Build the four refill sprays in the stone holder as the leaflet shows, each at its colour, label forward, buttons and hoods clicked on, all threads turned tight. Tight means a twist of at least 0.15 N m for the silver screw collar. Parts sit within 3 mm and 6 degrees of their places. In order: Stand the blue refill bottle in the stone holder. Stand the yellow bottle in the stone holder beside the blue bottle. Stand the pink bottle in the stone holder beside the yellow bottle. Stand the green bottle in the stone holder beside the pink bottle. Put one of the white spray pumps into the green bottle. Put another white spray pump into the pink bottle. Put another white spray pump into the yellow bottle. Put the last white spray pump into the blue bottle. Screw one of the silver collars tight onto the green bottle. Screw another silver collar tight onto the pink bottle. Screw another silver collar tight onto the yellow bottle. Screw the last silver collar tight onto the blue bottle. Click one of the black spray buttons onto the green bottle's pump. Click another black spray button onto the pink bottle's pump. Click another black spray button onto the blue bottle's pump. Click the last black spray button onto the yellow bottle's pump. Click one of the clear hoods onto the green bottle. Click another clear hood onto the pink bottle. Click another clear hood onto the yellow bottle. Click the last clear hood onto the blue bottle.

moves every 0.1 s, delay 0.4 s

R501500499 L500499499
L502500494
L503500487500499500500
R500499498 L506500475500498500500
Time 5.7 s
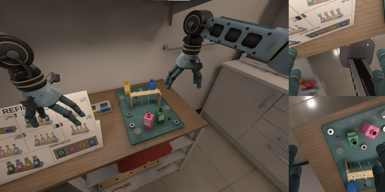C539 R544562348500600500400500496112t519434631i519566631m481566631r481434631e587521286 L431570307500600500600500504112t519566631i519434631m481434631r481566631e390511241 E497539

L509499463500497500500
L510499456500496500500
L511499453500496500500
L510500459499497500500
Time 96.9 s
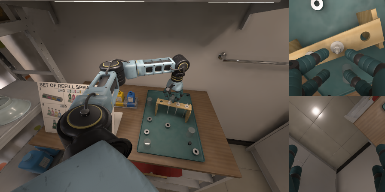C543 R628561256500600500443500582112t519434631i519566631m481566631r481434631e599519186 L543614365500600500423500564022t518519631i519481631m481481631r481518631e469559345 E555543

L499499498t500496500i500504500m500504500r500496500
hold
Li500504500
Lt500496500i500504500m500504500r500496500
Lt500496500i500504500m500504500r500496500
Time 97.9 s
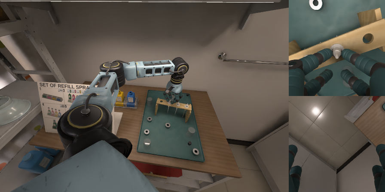C543 R628561256500600500443500582112t519434631i519566631m481566631r481434631e599519186 L543616365500600500423500564011t518513631i519486631m481486631r481513631e469559345 E555543

Lm500504501r500496501
Lm500504500r500496500
Lt500497499i500505498m500503498r500497498
Lt500493498i500511496m500509495r500491495
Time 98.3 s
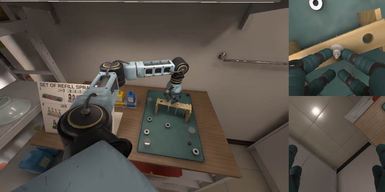C543 R628561256500600500443500582112t519434631i519566631m481566631r481434631e599519186 L543616365500600500423500564011t518513631i519486631m481491631r481509631e469559345 E555543

Lt500496500i500505500m500503499r500497499
Lt500499499i500503499m500505498r500495498
Lt500495497i500509496m500511495r500489495
Lt500491495i500515492m500517491r500483491
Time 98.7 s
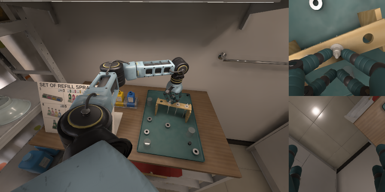C543 R628561256500600500443500582112t519434631i519566631m481566631r481434631e599519186 L543616365500600500423500564010t518513631i519487631m481493631r481507631e469559345 E555543

L500498499i500514493
L500490499t500491497m500516492r500484492
L500479499
L499468499i500513494
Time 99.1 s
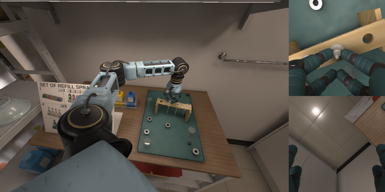C543 R628561256500600500443500582112t519434631i519566631m481566631r481434631e599519186 L543616365500600500423500564008t518512630i519488630m481494631r481506631e469559345 E555543

L499462499
L499458498e503485501
L500457498
L500456499
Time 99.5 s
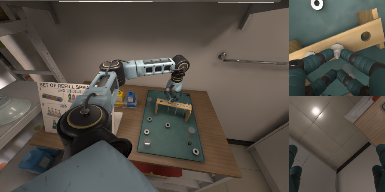C543 R628561256500600500443500582112t519434631i519566631m481566631r481434631e599519186 L544612365500600500423500564007t518512630i519489630m481494631r481505631e469558345 E555543

L498458499
L487468502
L474479506
L458489511
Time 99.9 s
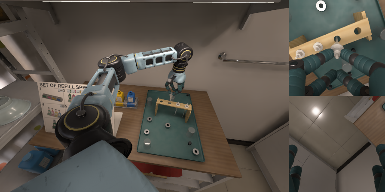C543 R628561256500600500443500582112t519434631i519566631m481566631r481434631e599519186 L543596365500600500423500564007t518512630i519489630m481494631r481505631e470552345 E555543

L447495514
L438498516
L434500517
L433500517
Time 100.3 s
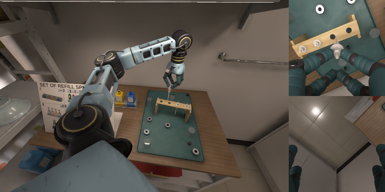C543 R627561256499600500443500582112t519434631i519566631m481566631r481434631e599519186 L538587367500600500423500564007t518512630i519489630m481494631r481505631e467550345 E555543

L433500517
L433500517
L432501518
L432501518
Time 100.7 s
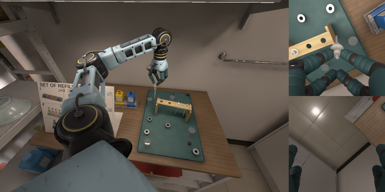C543 R628561256500600500443500582112t519434631i519566631m481566631r481434631e599519186 L515587374501600500423501564007t518512630i519489630m481494631r481505631e447550341 E555543

L432500517
L433500517e473501480
L433500517
L433500517
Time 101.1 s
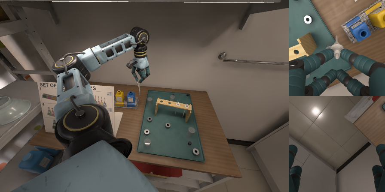C543 R628561256500600500443500582112t519434631i519566631m481566631r481434631e599519186 L494587380501600500423501564007t518512630i519489630m481494631r481505631e436550335 E555543

L433500517
L435500517
L440500515
L452500512
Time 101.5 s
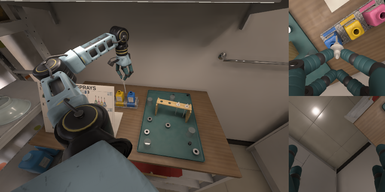C543 R628561256500600500443500582112t519434631i519566631m481566631r481434631e600519186 L471587386501600500423501564007t518512630i519489630m481494631r481505631e426549328 E555543

L465499508
L480499505
hold
hold
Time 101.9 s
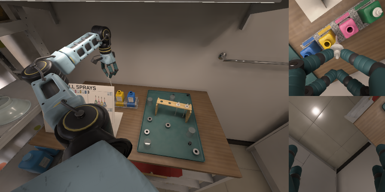C543 R628561256500600500443500582112t519434631i519566631m481566631r481434631e600519186 L448588393501600499423501564007t518512630i519489630m481494631r481505631e421548323 E555543

hold
hold
L500506498501500501500
L500514498
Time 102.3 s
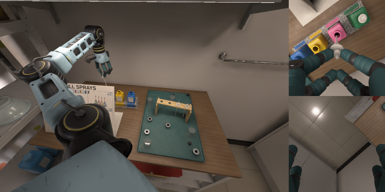C543 R628561256500600500443500582112t519434631i519566631m481566631r481434631e600519186 L443588395500600500423500564007t518512630i519489630m481494631r481505631e421548323 E555543

L500525498501500501500e497506498
L500533498501500501500e497505497
L500536498e498504499
L500534498
L499528498
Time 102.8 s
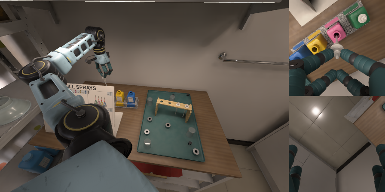C543 R628561256500600500443500582112t519434631i519566631m481566631r481434631e600519186 L443590395499600500423499564007t518512630i519489630m481494631r481505631e420548322 E555543

L500524498
L500521499
L500519499
L499517499
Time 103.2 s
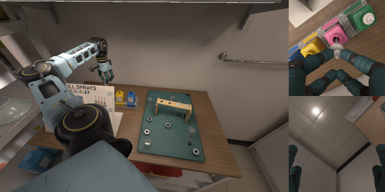C543 R628561256500600500443500582112t519434631i519566631m481566631r481434631e600519186 L443602394498600501423498564007t518512630i519489630m481494631r481505631e419550321 E555543

L499514498
L500511498
L500508498
hold
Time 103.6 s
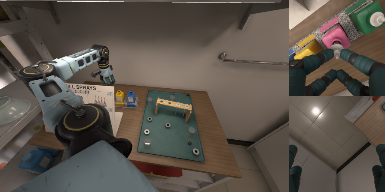C543 R628561256500600500443500582112t519434631i519566631m481566631r481434631e600519186 L443611395498600501423498564007t518512630i519489630m481494631r481505631e419550321 E555543

hold
L500500499
hold
hold
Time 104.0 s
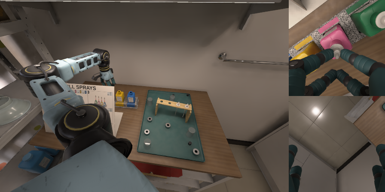C543 R628561256500600500443500582112t519434631i519566631m481566631r481434631e600519186 L443615394498600501423498564007t518512630i519489630m481494631r481505631e420550321 E555543

Lt500493497i500510496m500512494r500488494
Lt500498499i500503499m500504498r500496498
Lt500501500i500499500m500499500r500501500
Lt500503500i500497500m500497500r500503500
Lt500505500i500495500m500495500r500505500
Lt500508500i500492500m500489500r500511500
Lt500506500i500494500
Lt500502501i500497501m500492500r500508500
L500497499
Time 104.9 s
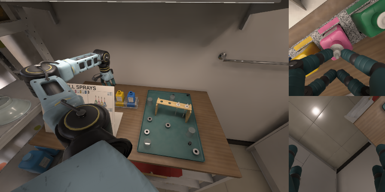C543 R628561256500600500443500582112t519434631i519566631m481566631r481434631e600519186 L443616394498600501423498564010t518513630i519487630m481493631r481507631e420550322 E555543

L500489499r500502500
L500477499
L500461498e499500499
L502448498
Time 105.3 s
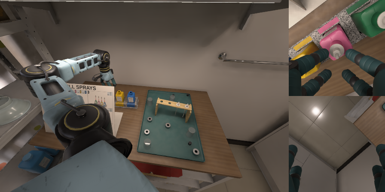C543 R628561256500600500443500582112t519434631i519566631m481566631r481434631e600519186 L443616394498600501423498564023t518520631i519480631m481482631r481517631e420550321 E555543

L510441495
L522442492
L539454487499500500500
L553470483
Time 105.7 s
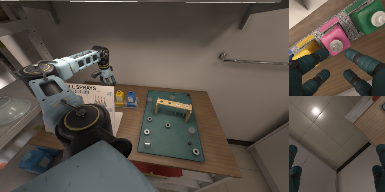C543 R628561256500600500443500582112t519434631i519566631m481566631r481434631e600519186 L443609395498600501423498564022t518519631i519481631m481481631r481518631e419550321 E555543

L562486481
L565497480
L566503479499500499500
L567506478
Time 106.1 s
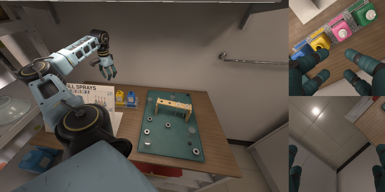C543 R628560256500600500443500582112t519434631i519566631m481566631r481434631e600519187 L449590393499600502423498564022t518519631i519481631m481481631r481519631e421548322 E555543

L568506478
L568506478
L568507479
L567507479
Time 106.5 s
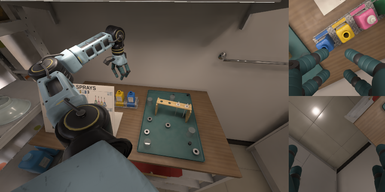C543 R628560256500600500443500582112t519434631i519566631m481566631r481434631e599519186 L471587387498600501423498564022t518519631i519481631m481481631r481519631e425548327 E555543

L567507479
Re500500501 L567506478e544503520
L567506478
L567505479500500498500
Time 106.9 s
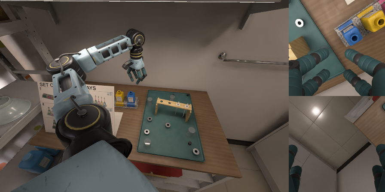C543 R628560256500600500443500582112t519434631i519566631m481566631r481434631e599519186 L494589380498600501423498564022t518519631i519481631m481481631r481519631e434549334 E555543

L567507479
L566508479
L563511480
L558515481
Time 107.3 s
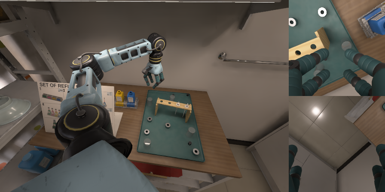C543 R628561256500600500443500582112t519434631i519566631m481566631r481434631e599519186 L517592373499600500423499564022t518519631i519481631m481481631r481519631e449551342 E555543

L548521484500500499500
L537525487
L523526491
L513524495
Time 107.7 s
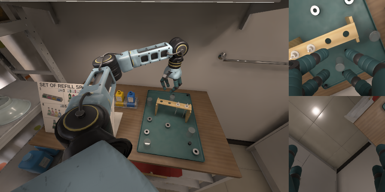C543 R628561256500600500443500582112t519434631i519566631m481566631r481434631e599519186 L540595366499600500423500564022t518519631i519481631m481481631r481519631e467553345 E555543

L505517498
hold
hold
hold
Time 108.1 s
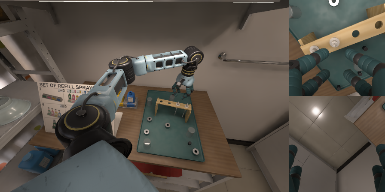C543 R627561256500600500443500582112t519434631i519566631m481566631r481434631e599519186 L554603362499600499423500564022t518519631i519481631m481481631r481519631e480555345 E555543

hold
L498505499
L496510500
L496514500
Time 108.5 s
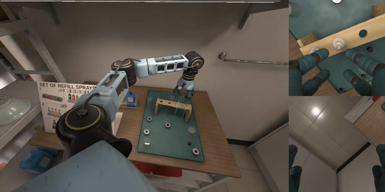C543 R627561256500600500443500582112t519434631i519566631m481566631r481434631e599519186 L556607361500600500423500564022t518519631i519481631m481481631r481519631e481557344 E555543

L497516500
L499515499
L499514499
L500509499
hold
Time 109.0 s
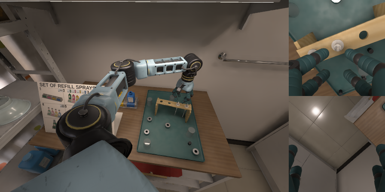C543 R627561256500600500443500582112t519434631i519566631m481566631r481434631e599519186 L555610362500600500423500564022t518519631i519481631m481481631r481519631e480558344 E555543

hold
hold
Lt500495500i500505500m500504500r500495500
hold
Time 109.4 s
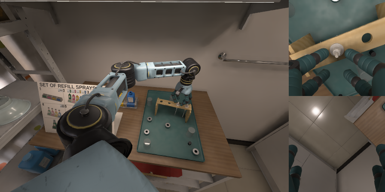C543 R627561256500600500443500582112t519434631i519566631m481566631r481434631e599519186 L555615362500600500423500564022t518519631i519481631m481481631r481519631e480560344 E555543

Lt500495500i500505500m500504500
Lt500495500i500505500m500504500r500495500
Lt500495500i500505500m500504500r500495500
Lt500495500i500505500m500504500r500495500
Lt500500499i500500499m500504500r500495500
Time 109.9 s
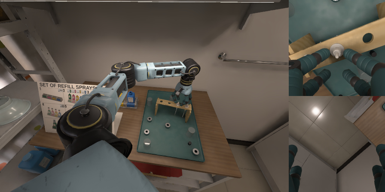C543 R628561256500600500443500582112t519434631i519566631m481566631r481434631e599519186 L555616362500600500423500564014t518515631i519484631m481484631r481515631e480560344 E555543

Li500500499m500504500r500495500
Lm500504500r500495500
Lm500504500
Lm500504500
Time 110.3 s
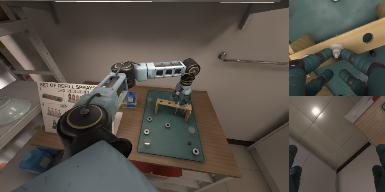C543 R628561256500600500443500582112t519434631i519566631m481566631r481434631e599519186 L555616362500600500423500564008t518511632i519487632m481488631r481510631e480560344 E555543

Lt500499500i500503499m500502499r500497499
Lt500495498i500510496m500508496r500491495
Lt500491496i500515493m500514492r500485492
L499498499t500490495i500516493m500515492r500484491
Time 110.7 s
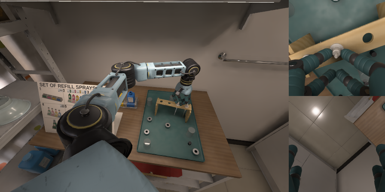C543 R628561256500600500443500582112t519434631i519566631m481566631r481434631e599519186 L555616362500600500423500564010t518513631i519486631m481492631r481506631e480560344 E555543

L499490499t500490496r500485492
L499480498i500514494e502489501
L499469498t500491497e502487501
L499462499
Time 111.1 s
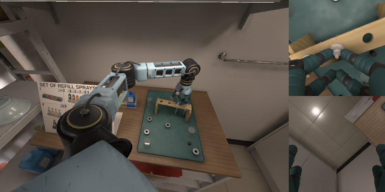C543 R627561256500600500443500582112t519434631i519566631m481566631r481434631e599519186 L555616362500600500423500564007t518511630i519488630m481493630r481505630e480560344 E555543

L499459499
L499458499
L499458499
L498459499
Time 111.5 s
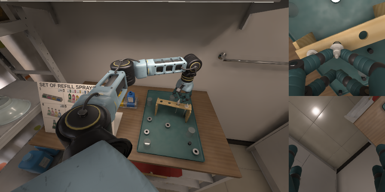C543 R627561256500600500443500582112t519434631i519566631m481566631r481434631e599519186 L555609362500600500423500564006t518511630i519488630m481493630r481504630e480557344 E555543

L489466502
L478476506
L463485511
L452491514
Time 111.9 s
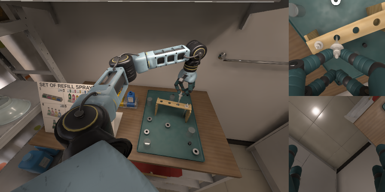C543 R628560256500600500443500582112t519434631i519566631m481566631r481434631e599519186 L555594362500600500423500564006t518511630i519488630m481493630r481504630e480552345 E555543

L442495517
L437496519
L435497520
L435497520
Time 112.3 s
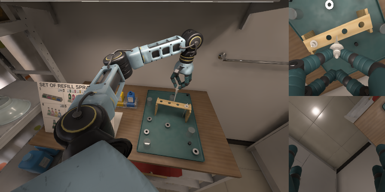C543 R627561256499600500443500582112t519434631i519566631m481566631r481434631e599519186 L547586365501600500423500564006t518511630i519488630m481493630r481504630e476550345 E555543

L435497520
L434497520
L434497520
L434497520
